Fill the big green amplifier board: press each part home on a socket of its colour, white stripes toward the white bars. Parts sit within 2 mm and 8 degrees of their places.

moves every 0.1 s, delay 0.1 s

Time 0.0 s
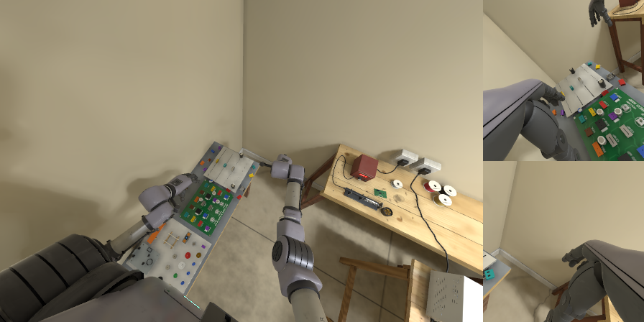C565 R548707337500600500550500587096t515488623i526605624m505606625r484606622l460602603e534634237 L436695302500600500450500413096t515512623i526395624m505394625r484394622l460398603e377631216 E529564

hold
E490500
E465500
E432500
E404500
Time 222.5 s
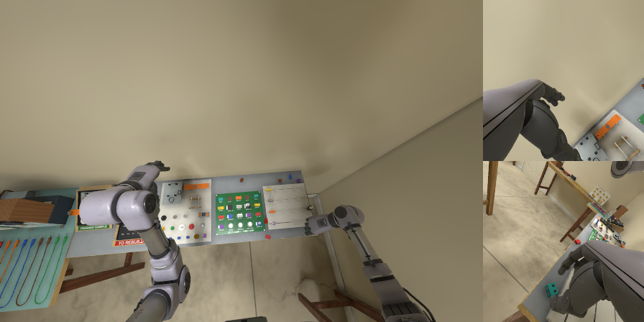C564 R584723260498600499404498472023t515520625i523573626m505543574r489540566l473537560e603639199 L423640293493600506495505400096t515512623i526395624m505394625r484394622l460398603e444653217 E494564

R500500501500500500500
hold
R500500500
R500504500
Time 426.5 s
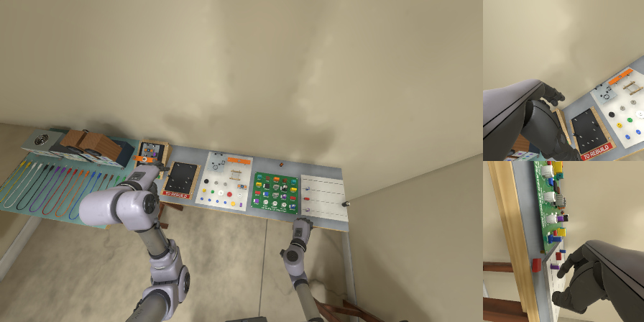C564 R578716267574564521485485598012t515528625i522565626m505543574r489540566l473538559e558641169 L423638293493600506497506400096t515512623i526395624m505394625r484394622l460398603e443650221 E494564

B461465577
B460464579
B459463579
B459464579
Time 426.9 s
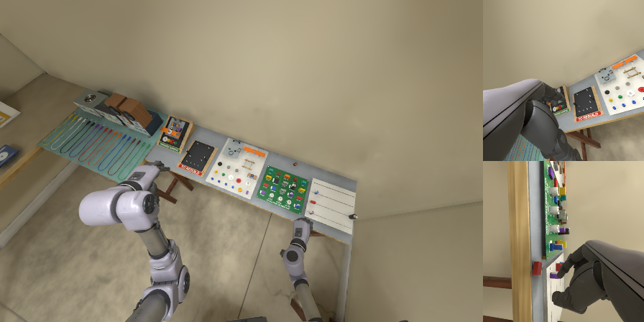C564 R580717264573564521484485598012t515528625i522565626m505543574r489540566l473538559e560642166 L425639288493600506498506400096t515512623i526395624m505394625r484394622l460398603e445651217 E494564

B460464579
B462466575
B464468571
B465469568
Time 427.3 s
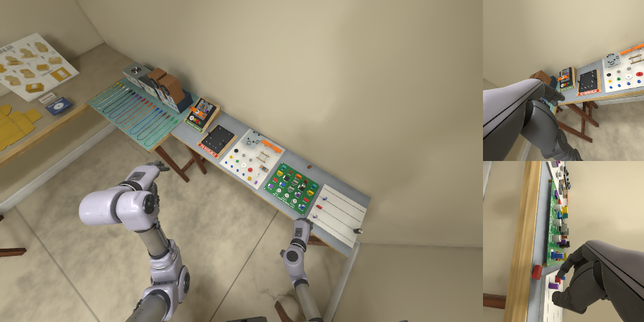C565 R581716266573564523482485597012t515528625i522565626m505543574r489540566l473538559e567641167 L426638286493600506500506400096t515512623i526395624m505394625r484394622l460398603e449651211 E494564

B467471564
B471474557
B474478550
B478482541
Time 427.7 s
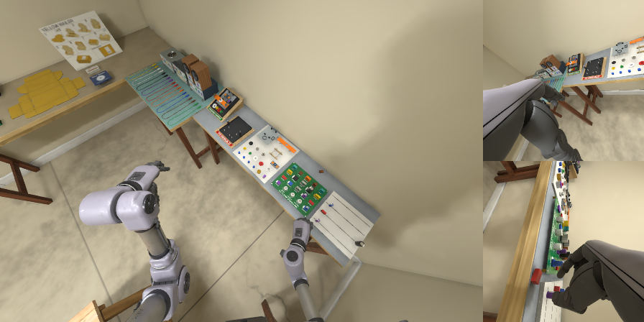C565 R583715264574564521486485598012t515528625i522565626m505543574r489540566l473538559e563640166 L428637291493600506497506400096t515512623i526395624m505394625r484394622l460398603e448649217 E494564

B482486533
B487489524
B492494515
hold
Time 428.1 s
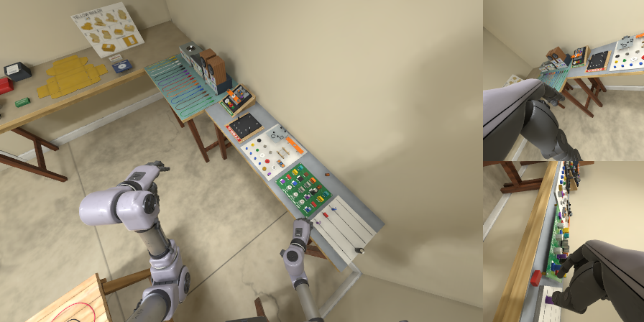C564 R582717267574564520486485598012t515528625i522565626m505543574r489540566l473538559e562642169 L427639295493600506496506400096t515512623i526395624m505394625r484394622l460398603e447652220 E494564

hold
hold
hold
R500500500
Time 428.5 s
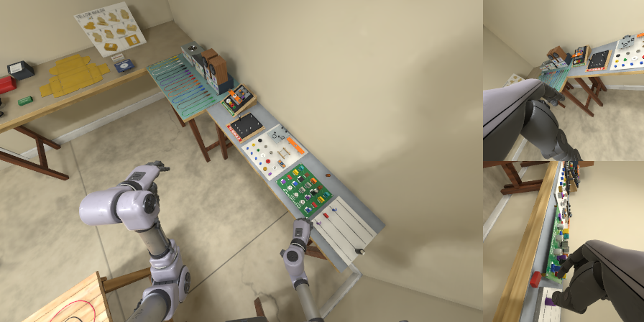C564 R582717267574564520487485598012t515528625i522565626m505543574r489540566l473538559e562642169 L427639296493600506495505400096t515512623i526395624m505394625r484394622l460398603e447652220 E494564

hold
hold
R500501503t500498500i500502500
R500502507t500494500i500506500
R500506507
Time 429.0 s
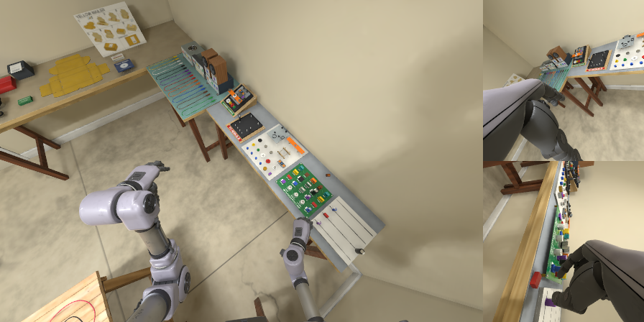C564 R582718269574564520487485598015t515525625i522568626m505543574r489540566l473538559e562643171 L427639296493600506495505400096t515512623i526395624m505394625r484394622l460398603e447652220 E494564

R500510504
R500512501
R500510500
hold
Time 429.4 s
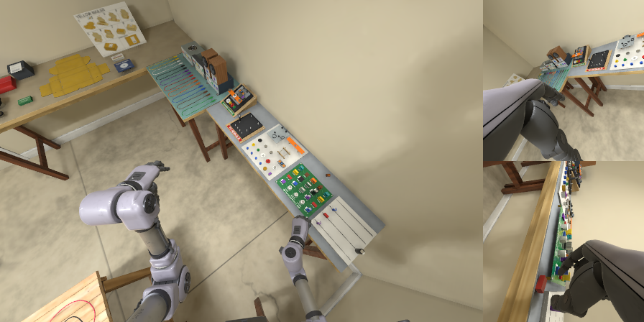C564 R582722270574564520487485598021t515522625i523571626m505543574r489540566l473538559e562644173 L427639296493600506495505400096t515512623i526395624m505394625r484394622l460398603e447652220 E494564

R500502500
hold
R500500500
hold
hold
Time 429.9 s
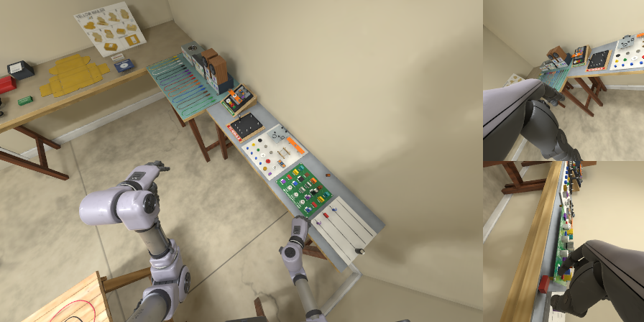C564 R582723270574564520487485598021t515522625i523571626m505543574r489540566l473538559e563645174 L427639296493600506495505400096t515512623i526395624m505394625r484394622l460398603e447652220 E494564

hold
R499500499
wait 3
R500507501500499499500
R500513501
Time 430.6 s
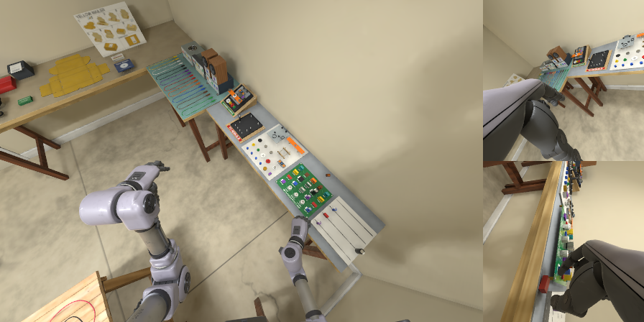C564 R582723270574564520487485598021t515522625i523571626m505543574r489540566l473538559e563645175 L427639296493600506495505400096t515512623i526395624m505394625r484394622l460398603e447652220 E494564

R501514501500499500500
R500513500
R500508500
hold
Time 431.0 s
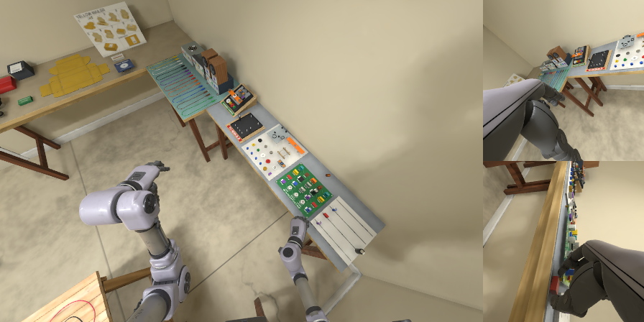C564 R582729270574564521485485598021t514522624i523571626m505543574r489540566l473538559e563646178 L427639296493600506495505400096t515512623i526395624m505394625r484394622l460398603e447652220 E494564

hold
Rt502503500i500496500
Rt501507500i499493500
Ri499493500
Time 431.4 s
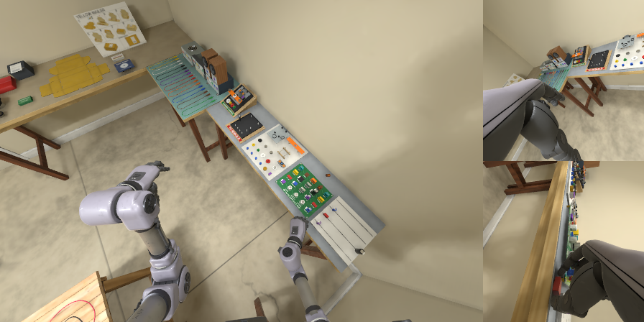C564 R582729270574564521486485598018t514523625i522569626m505543574r489540566l473538559e563646178 L427639296493600506495505400096t515512623i526395624m505394625r484394622l460398603e447652220 E494564

Rt501506500i499492499
Rt501505500i499491499
Rt501502499i500495498
Rt501508498i499491497m500500499r500500499l500500499
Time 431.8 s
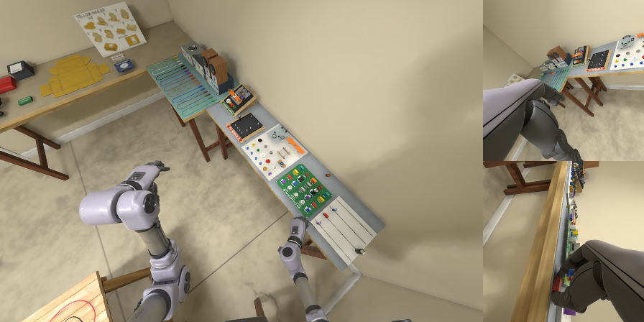C564 R582729270574564521485485598012t514528625i522565627m505543574r489540566l473538559e563646178 L427639296493600506495505400096t515512623i526395624m505394625r484394622l460398603e447652220 E494564

Rt502513496i499486495m500500497r500500497l500500497
R500500499t502515496i499485495
R500494499m500500497r500500497l500500498
R501487499499500501500t502512497i499487496m500500497r500500497l500500498
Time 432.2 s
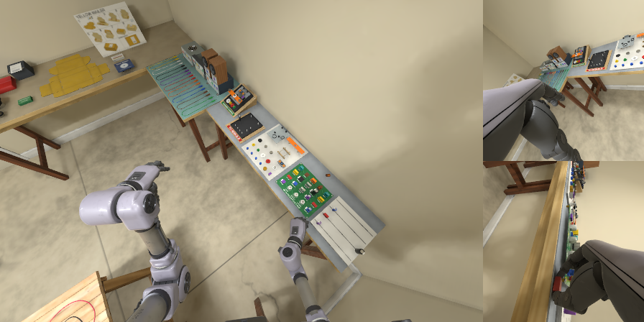C564 R582728270574564521485485598010t514529624i522564626m505543571r489540563l473538556e563646178 L427639296493600506495505400096t515512623i526395624m505394625r484394622l460398603e447652220 E494564

R503483500497499505500t502507499i499491498m500500497l500500498
R505482499496498509500t502506499i499493498m500500497r500500497l500500498
R509484497495497512500i499492498m500500497l500501498
R511489496493497514500t502510497i499491497m500500497r500501498l500501498
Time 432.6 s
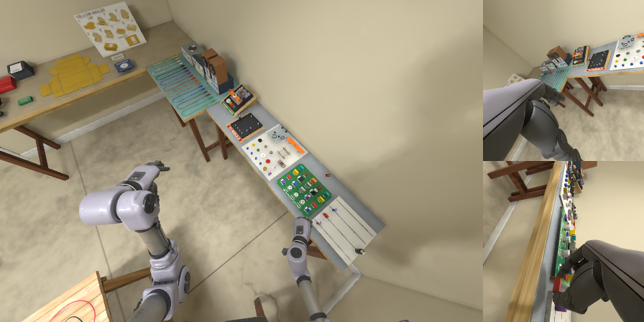C564 R584721269564574518484490598011t514528624i522563626m505543567r489540559l473538554e567642170 L427639296493600506495505400096t515512623i526395624m505394625r484394622l460398603e447652220 E494564

R514492496493497515500t502511497i499490497m500500497r500501498l500501498
R515493496493497516500t502512497i499488496m500501498
R517494494493497516500t503513497i499487496m500501498r500501499l500501499
R516497494493497515500t503515496i499485495r500501499l500501499
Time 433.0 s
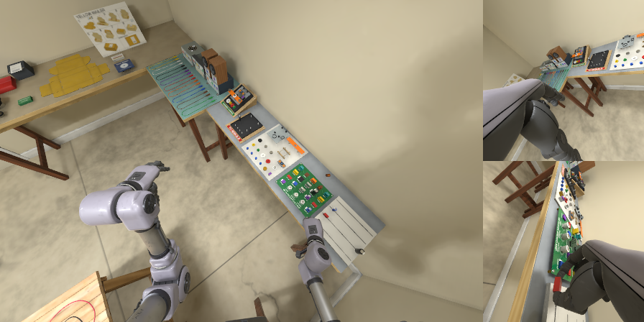C564 R590718267544589512481496598011t514528624i522563626m505544564r488541557l472539552e575639166 L427639296493600506495505400096t515512623i526395624m505394625r484394622l460398603e447652220 E494564

R517498494492496516500m500501499r500501499
R518498493492496516500r500501499
R518498493492497516500
R518500493492497516500t503513497i499488496
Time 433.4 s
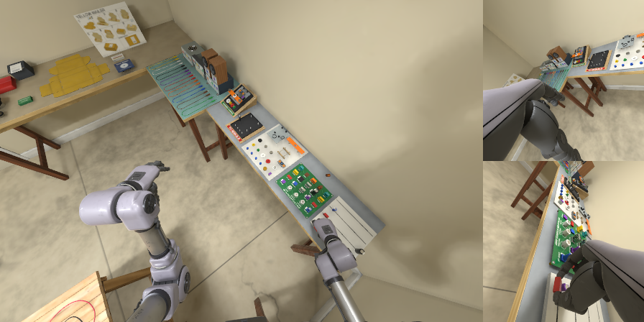C564 R597718264521598503475502597011t513528624i522563626m505545563r488543556l472540551e595632168 L427639296493600506495505400096t515512623i526395624m505394625r484394622l460398603e447652220 E494564

R518500494492497517500t503511497i499489496
R519500493492497517500t503513497i499488496
R518500494492497516500t503514496i499486495
R519500493492497516500t503513497i499488496
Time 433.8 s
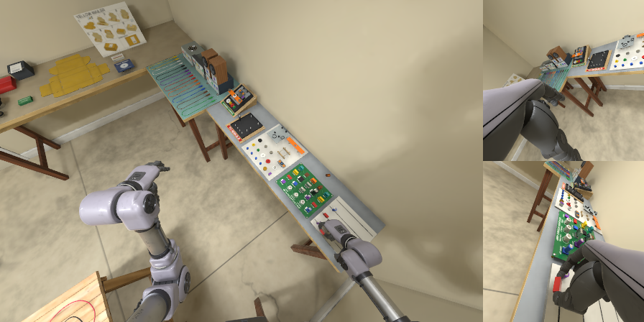C564 R603718261499600493469506595011t514528624i522563626m505545563r488543556l472540551e612623174 L427639296493600506495505400096t515512623i526395624m505394625r484394622l460398603e447652220 E494564

R517501494492497516500t503514496i499486495
R516501495493497515500t504515496
R515501496493497515500
R516502495492497516500t503515496
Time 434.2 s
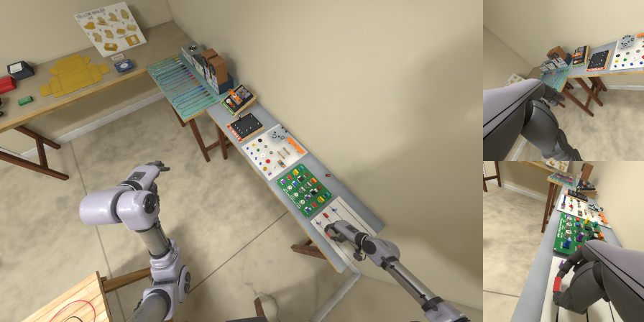C564 R611718257475595480462509592011t514528624i522563626m505545563r488543556l472540551e630610191 L427639296493600506495505400096t515512623i526395624m505394625r484394622l460398603e447652220 E494564

R514502496492497517500
R512503497492497517500
R510505498493497516500
R507506498494497514500
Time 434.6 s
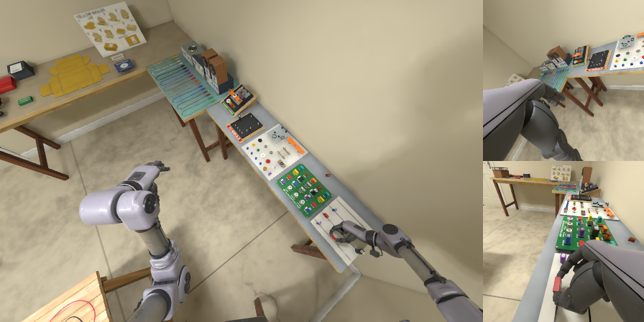C564 R615719256457585470456509589011t514528624i522563626m505545563r488543556l472540551e629615199 L427639296493600506495505400096t515512623i526395624m505394625r484394622l460398603e447652220 E494564

R504509499495498509500
R501512499497499504500t504514496i499487496
R499509499499499502500t503509498i499491498
Rt503507498i499494498m500500501
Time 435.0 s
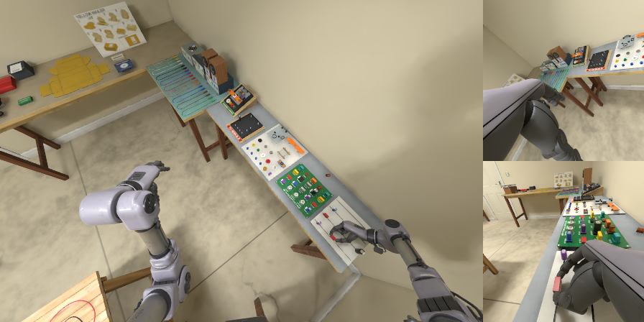C564 R616723255447577464453508588011t514528624i522564626m505545563r488543556l472540551e622626209 L427639296493600506495505400096t515512623i526395624m505394625r484394622l460398603e447652220 E494564

Rr500500501l500500501
Rm500499502r500499502
R500501500t501507499
R501502500499502500500
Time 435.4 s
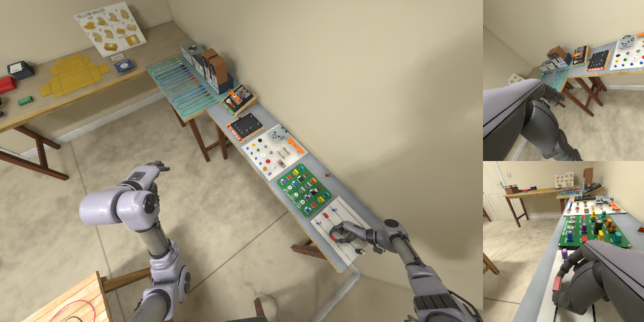C564 R616723255447577464452508588011t515528624i522564626m505545564r488542557l472540552e622626209 L427639296493600506495505400096t515512623i526395624m505394625r484394622l460398603e447652220 E494564

R502503501498503501500
R501503501498502502500
R500503501499501501500
R500504500
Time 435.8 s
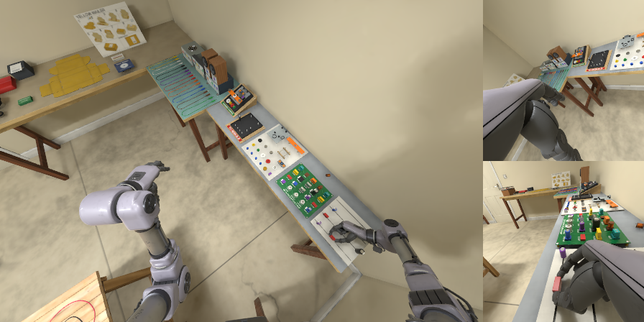C564 R617724256445575464455509589011t514528624i522564626m505544565r488542558l472540552e620628212 L427639296493600506495505400096t515512623i526395624m505394625r484394622l460398603e447652220 E494564

R500505499
R499504500
hold
hold
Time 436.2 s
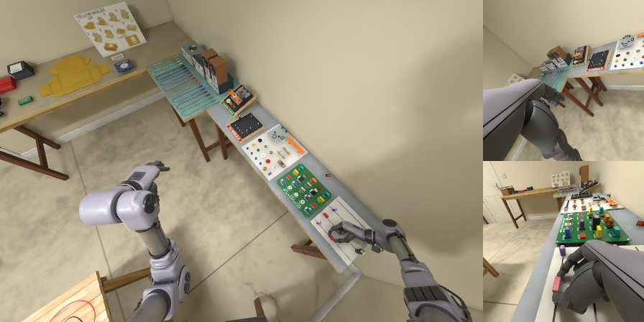C564 R617726255445575464455509589011t515528624i522564626m505544565r488542558l472540552e619629213 L427639296493600506495505400096t515512623i526395624m505394625r484394622l460398603e447652220 E494564

Ri499494499l500499501
Rt501503499i500497499
Rt500499500i500500499l500501500
Ri500501500l500501499
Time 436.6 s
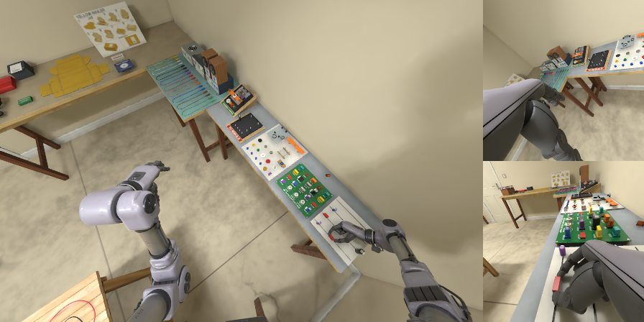C564 R617726255445575464455509589012t515527624i522564626m505544565r488542558l472539553e619629213 L427639296493600506495505400096t515512623i526395624m505394625r484394622l460398603e447652220 E494564

Rt500499500
Rt500499500i500501500
R500500500t500498500i500502500
Rt500496500i500504500
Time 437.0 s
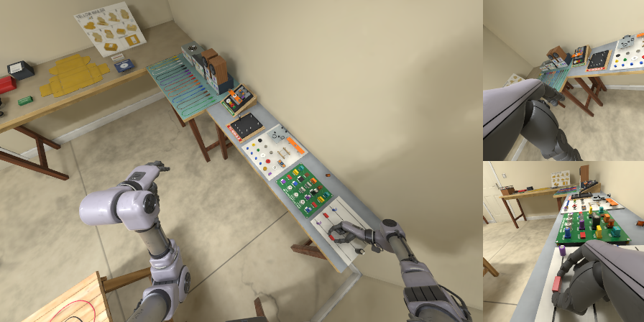C564 R617726255445575464455509589014t515526624i522566626m505544565r488542558l472540552e619629213 L427639296493600506495505400096t515512623i526395624m505394625r484394622l460398603e447652220 E494564

Rt500497500m500500502r500499502l500499502
Rm500499505r500499505l500499504
Ri500501500m500500506r500499506l500499505
R501497500m500500506r500499505l500499504
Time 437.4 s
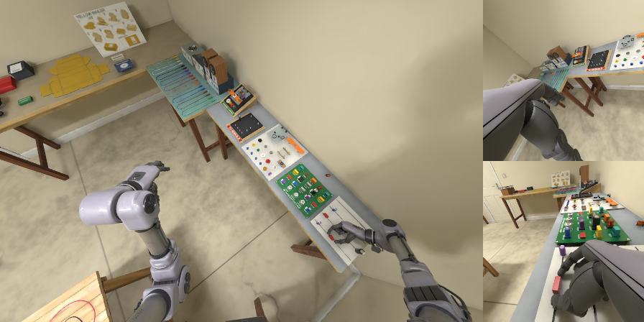C564 R617726255445575464455509589019t515523624i522570626m505544568r489541561l473539555e619629213 L427639296493600506495505400096t515512623i526395624m505394625r484394622l460398603e447652220 E494564

R501493500m500500504r500499503l500499503
R501488500m500500503r500500502l500499502
R500485500l500499502
R500485500m500500501r500500501
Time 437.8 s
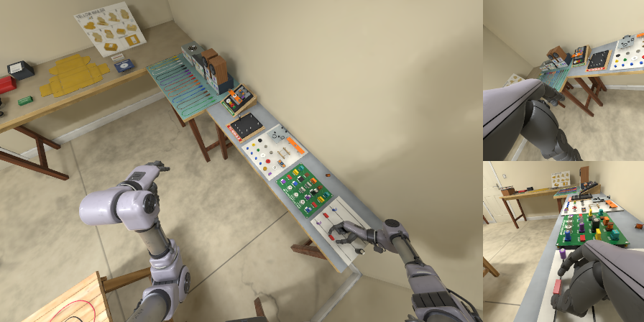C564 R617721255445576464455510589019t515523624i523570626m505544574r489540566l473538559e623625209 L427639296493600506495505400096t515512623i526395624m505394625r484394622l460398603e447652220 E494564

R499487499
R499491499
R500497500
hold
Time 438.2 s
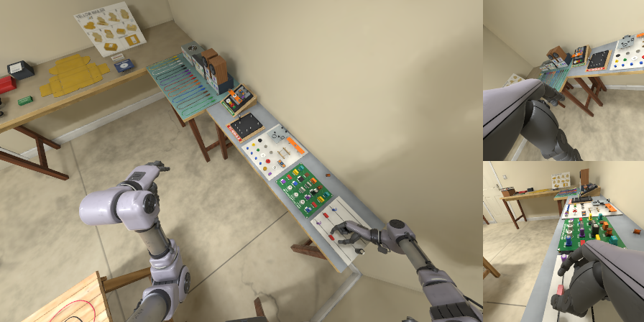C564 R617717255445576464455510589019t515523624i523570626m505544574r489540566l473537560e626621206 L427639296493600506495505400096t515512623i526395624m505394625r484394622l460398603e447652220 E494564

hold
R500500500
Rt500498501i500503501m500500502
Rt500490502i501513502m500502516
Rt500478501i502524501m500519539
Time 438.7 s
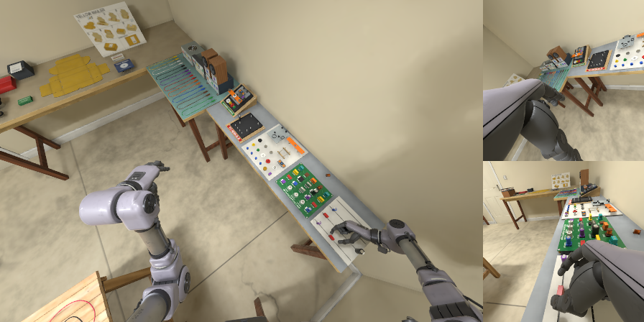C564 R617717255445575464455509589022t514521625i523572627m505543576r489540566l473537560e626621206 L427639296493600506495505400096t515512623i526395624m505394625r484394622l460398603e447652220 E494564

Rt501471499i502526499m500543546
Rt501476497i502522496m500556531
Ri501512497m500544510
hold
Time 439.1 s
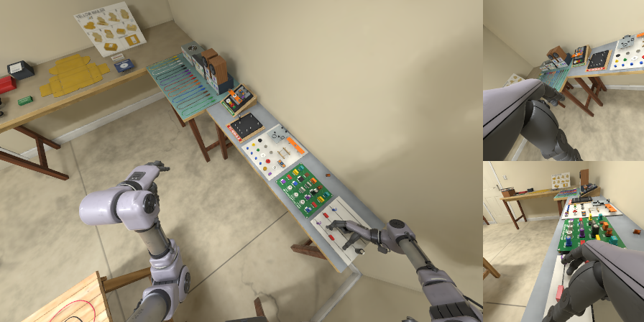C564 R617717255445575464455509589096t515490624i526604625m505599626r489540566l473537560e626621206 L427639296493600506495505400096t515512623i526395624m505394625r484394622l460398603e447652220 E494564

Rm500508499
Rt499500500i500499500m500499500
R501497501501500498500t500504501i500496501m500494500
R501492504503499496500t500507501i499493501m500491500
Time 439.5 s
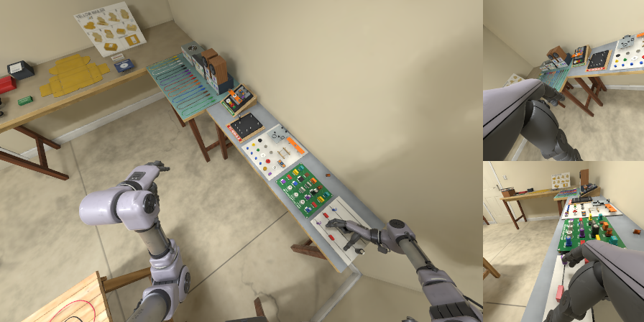C564 R617717255445576464455509589096t515488623i526605625m505604625r489540566l473537560e626621206 L427639296493600506495505400096t515512623i526395624m505394625r484394622l460398603e447652220 E494564

R503491509505498493500t500510501i499491501m500490500
R504493516508497490500t500510500i499490500m500490500
R506494523510496488500t500510500i499490500m500489500
R508496526510495487500t500510500i499490500m500489500
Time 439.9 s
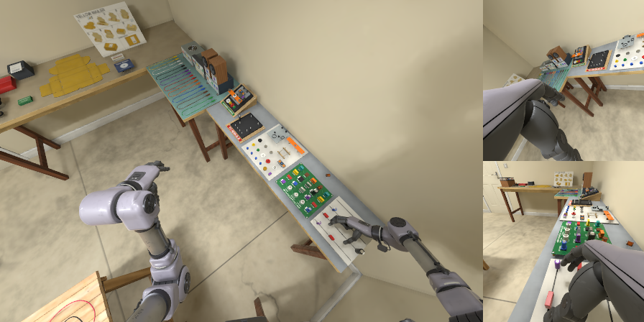C564 R619714261457585470453507588076t515501624i525592626m505591625r489540566l473537560e630615204 L427639296493600506495505400096t515512623i526395624m505394625r484394622l460398603e447652220 E494564

R509498529511495487500t500511500i499490500m500489500
R509499530511496487500t500511500i499490500m500489500
R509500529511496487500t500511500i499490500m500489500
R508501528510495487500t500510500i499490500m500489500
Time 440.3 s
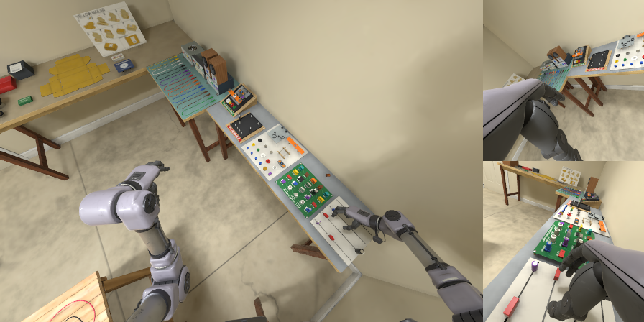C564 R624714276479597484447502585046t515515624i523578626m505575625r489540566l473537560e631614206 L427639296493600506495505400096t515512623i526395624m505394625r484394622l460398603e447652220 E494564

R507503524510496487500t500510500i499489500m500495500
R506504521510496488500t500504500i499494500m500496500
R505507513508497490500t500503500i500496500
R502509507505498493500t500501500i500498500m500499500
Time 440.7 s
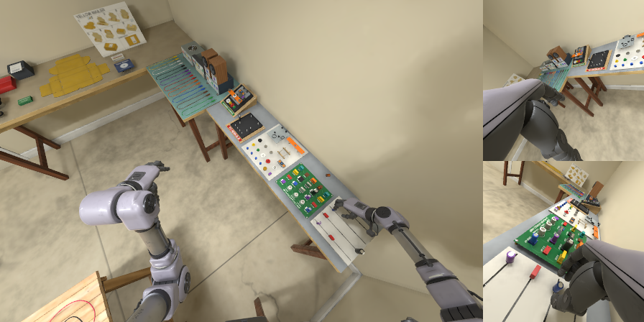C564 R627715285495600496442500582030t515523625i522568626m505569625r489540566l473537560e629618206 L427639296493600506495505400096t515512623i526395624m505394625r484394622l460398603e447652220 E494564

R500507502t500506499i500496499m500497499r500500499l500500499
R500503501501500499500t500502500i500500499m500499500r500501500l500501500
Ri500501500r500500501l500501500
Rr500500501l500500501
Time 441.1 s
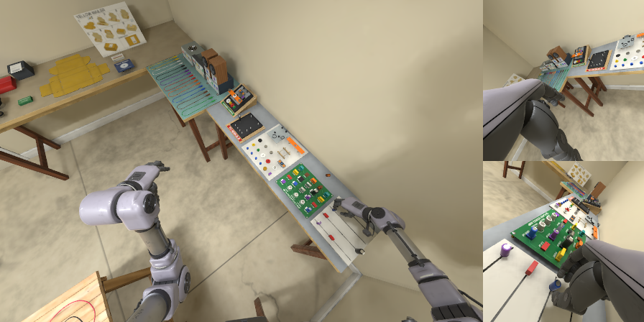C564 R628718286500600500441500581025t515527624i522566625m505567625r489540566l473538559e626621206 L427639296493600506495505400096t515512623i526395624m505394625r484394622l460398603e447652220 E494564

hold
R498500502500502500500
R496501505501504500500
R496506505501504500500
R498511503500503500500
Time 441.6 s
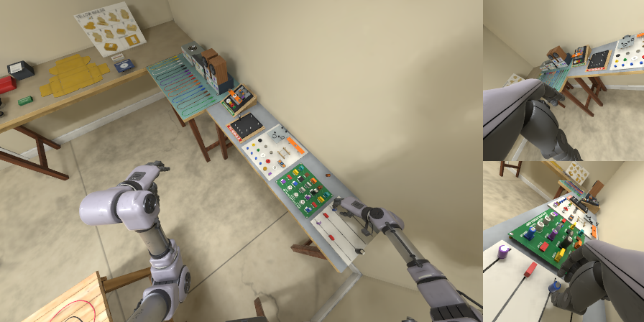C564 R627718287500600500444500583027t515526625i522567625m505567625r489540567l473538560e626622205 L427639296493600506495505400096t515512623i526395624m505394625r484394622l460398603e447652220 E494564

R500513502
R500512501500501499500
R500507500
R500503499500500500500
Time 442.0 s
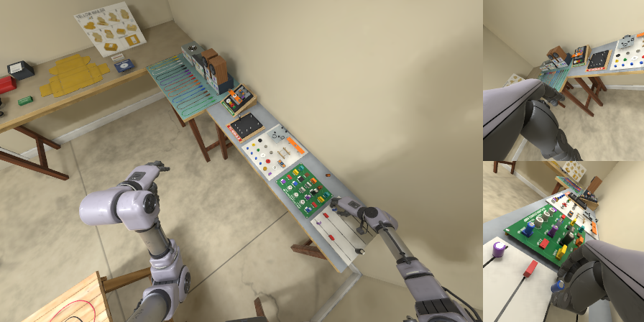C564 R626723289500600500446500584027t515526625i522567625m505567625r489540567l473538560e621627207 L427639296493600506495505400096t515512623i526395624m505394625r484394622l460398603e447652220 E494564

hold
hold
Rt500501500i500499500
Rt500505500i500496500m500496500
Rt500506500i500495500m500495500
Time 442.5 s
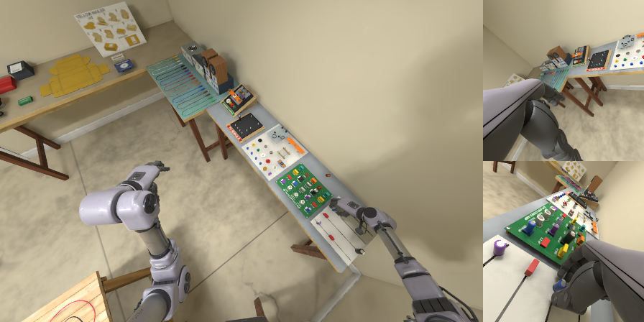C564 R626724288500600500446500584026t515526625i522567625m505567625r489540567l473538560e621627207 L427639296493600506495505400096t515512623i526395624m505394625r484394622l460398603e447652220 E494564

Rt500505500i499495500m500495500
Rt500505500i499494500m500495500
Rt500505500i499494500m500495500
Rt500505500i499494500m500495500
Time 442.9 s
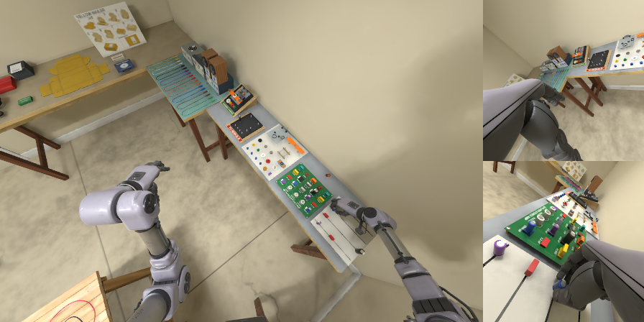C564 R626724288500600500446500584014t515533625i522561626m505561625r489540567l473538560e621627207 L427639296493600506495505400096t515512623i526395624m505394625r484394622l460398603e447652220 E494564

Rt500500499i500499500m500495500
Rt501507498i500496499m500498499r500500499l500500499
Rt501514495i499493497m500496497r500500497l500500497
Rt501517495i499492497m500495497
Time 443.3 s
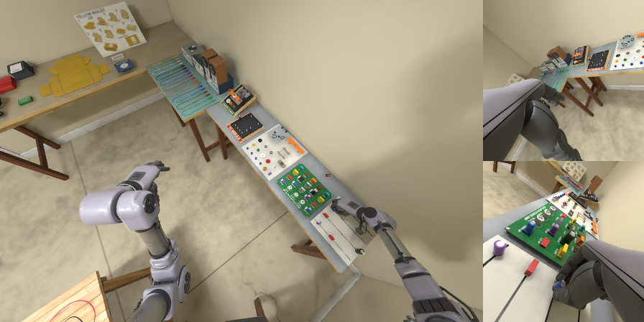C564 R626724288500600500446500584010t515533625i521558626m505558626r489540566l473538559e621627207 L427639296493600506495505400096t515512623i526395624m505394625r484394622l460398603e447652220 E494564

R500495500t501513496i499493497m500495497r500500497l500500497
R500487500t502513496r500500497l500500498
R500480501r500500497l500500498
R497474503r500500497l500500498
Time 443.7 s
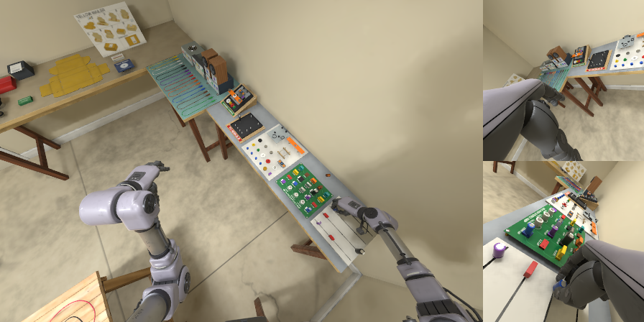C564 R626721288500600500446500584008t515535624i521558625m505558625r489540562l473538556e623625206 L427639296493600506495505400096t515512623i526395624m505394625r484394622l460398603e447652220 E494564

R491474507500499500500t502514496r500500497l500500498
R484479512l500501498
R475485519500499500500t502514495i499492497r500501497l500501498
R468489525500499501500t502514495m500494497l500501498
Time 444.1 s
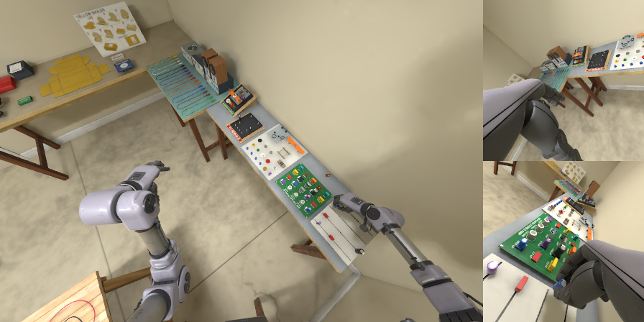C564 R622710291501600500446500584008t515535624i521558626m505558625r489540559l473538554e628619204 L427639296493600506495505400096t515512623i526395624m505394625r484394622l460398603e447652220 E494564

R461492530500498501500i499491497
R459495532t502515495m500493497r500501499l500501499
R458498532500499500500r500502499
R457500534501499500500l500501499
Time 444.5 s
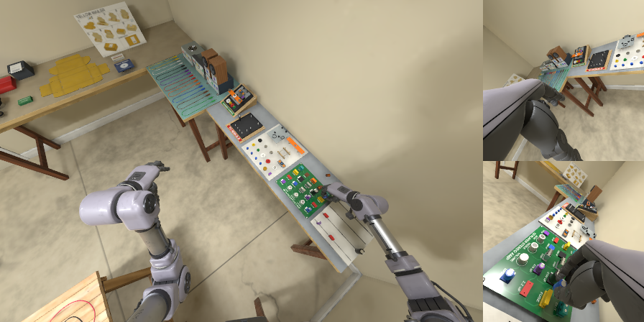C564 R607707303500600500444500583008t515535624i521558626m505558625r488541556l472539552e617631209 L427639296493600506495505400096t515512623i526395624m505394625r484394622l460398603e447652220 E494564

R460502532501498500500i499490497
R462504530t502516495
R465507527500499500500
R471510522500499500500t503517494i499490496
